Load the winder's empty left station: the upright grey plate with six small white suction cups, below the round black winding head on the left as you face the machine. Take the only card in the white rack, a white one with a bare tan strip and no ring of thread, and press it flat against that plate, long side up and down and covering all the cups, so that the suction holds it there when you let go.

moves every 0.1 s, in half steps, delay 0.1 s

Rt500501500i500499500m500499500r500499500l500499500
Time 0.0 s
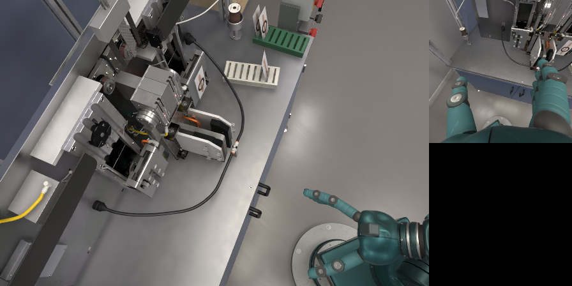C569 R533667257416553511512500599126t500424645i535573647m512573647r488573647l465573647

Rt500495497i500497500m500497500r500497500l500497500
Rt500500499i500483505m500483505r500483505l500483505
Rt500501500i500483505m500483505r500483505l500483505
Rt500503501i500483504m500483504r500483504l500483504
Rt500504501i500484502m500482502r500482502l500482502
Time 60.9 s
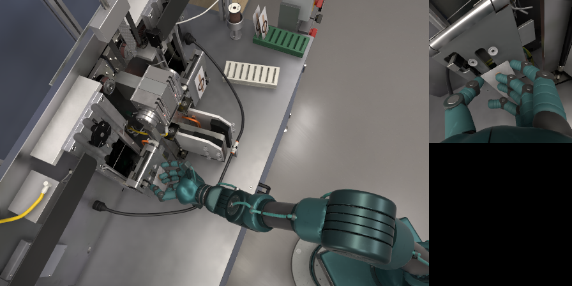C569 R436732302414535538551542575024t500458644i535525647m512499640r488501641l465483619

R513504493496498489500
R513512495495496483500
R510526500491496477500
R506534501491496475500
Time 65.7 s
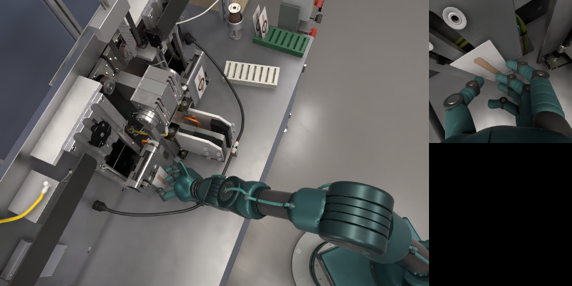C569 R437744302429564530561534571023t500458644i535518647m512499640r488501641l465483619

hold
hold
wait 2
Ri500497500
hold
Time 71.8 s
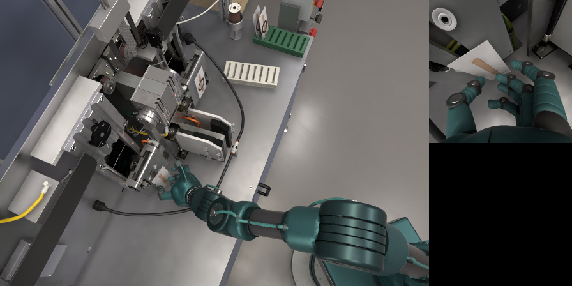C569 R439744302440568543577532556021t500461646i535526647m512499640r488501641l465483619

Rt500499497
Rt500495496i500492500
R501500504t500493495i500490500
Rt500491496
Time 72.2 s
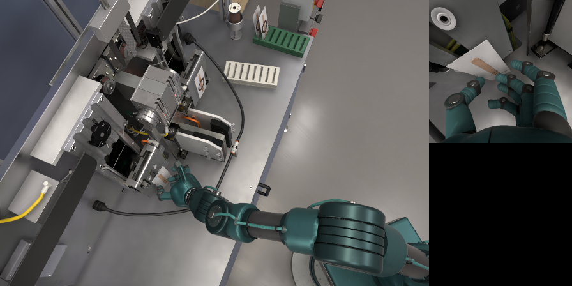C569 R439745302441568544577531556023t500459644i535523647m512499640r488501641l465483619

Rt500491498
Rt500493501
Rt500494501
Rt500495501
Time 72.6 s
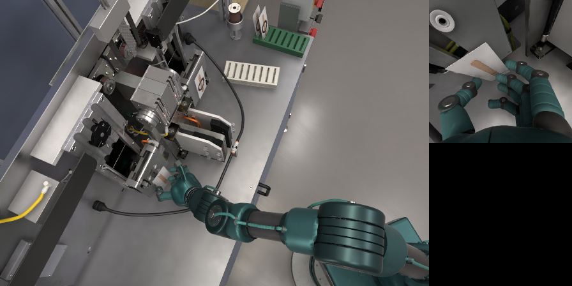C569 R439744303441568544577531555028t500454641i535516647m512499640r488501641l465483619

hold
Rt500495500
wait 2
R496500499498494500500
R494500499498488500500
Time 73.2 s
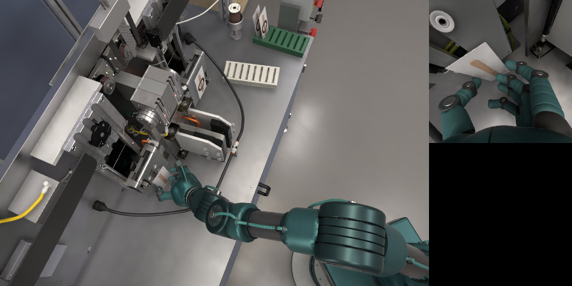C569 R439744303441568544577531556028t500453642i535516647m512499640r488501641l465483619

R497500505498486500500t500496500
R497500505498484500500t500496500
R497500505500484500500t500496500
R497500505500486500500t500495500
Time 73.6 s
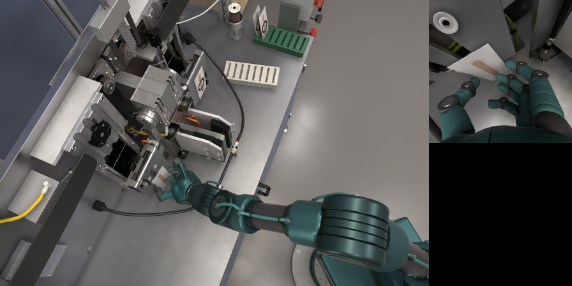C569 R438744303436568536571532563032t500450642i535516647m512499640r488501641l465483619

R496500503500490500500
R498500502498494500500t500496500
Rt500495500
R498500500500498500500
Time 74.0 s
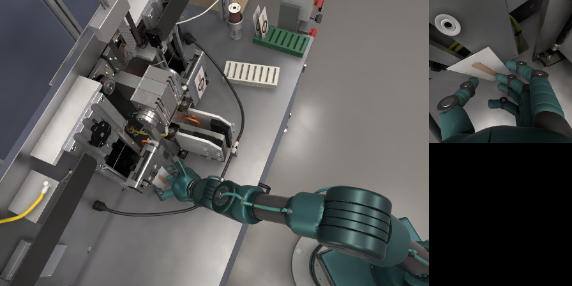C569 R438744304434568532566532568034t500448642i535516647m512499640r488501641l465483619

Rt500495500
hold
Rt500495499
R502500502500492500500t500497500
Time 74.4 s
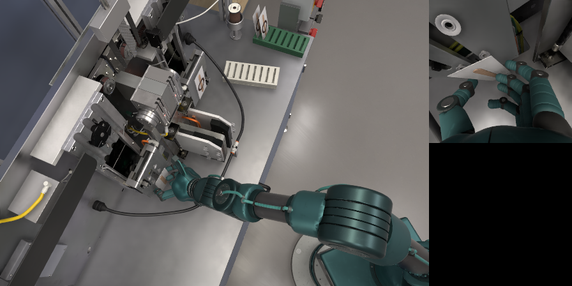C569 R438744304434568531565532569035t500446642i535516647m512499640r488501641l465483619

R504500501500482500500
R507500503500478500500
R504500501500478500500
R502500502498484500500
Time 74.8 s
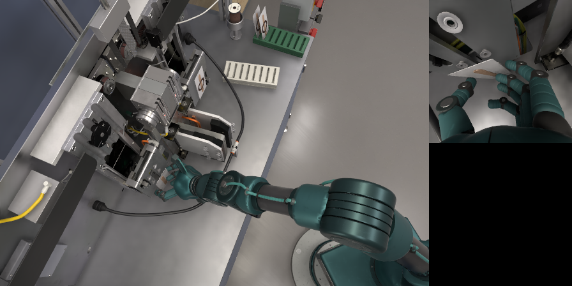C569 R439744304431568524557532576038t500443642i535516647m512499640r488501641l465483619

hold
hold
hold
hold
hold
